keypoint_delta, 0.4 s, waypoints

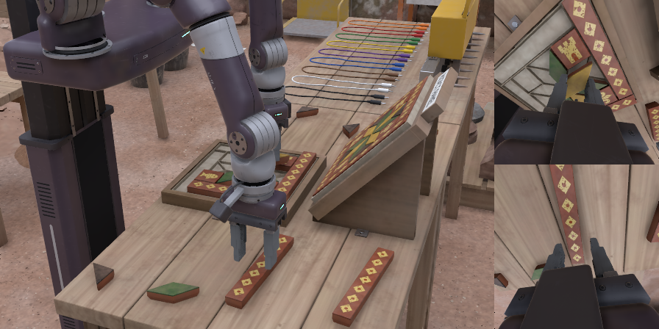R -3 647 928, -1 100 1, 91 1 -42, 47. L 31 633 1295, 0 100 1, 38 1 -92, 33. Base. Camera 711, -1 45 89, 100 3 0

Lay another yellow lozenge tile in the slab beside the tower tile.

R508523525501501501499500497 L500512499487500531512500470 B500500500
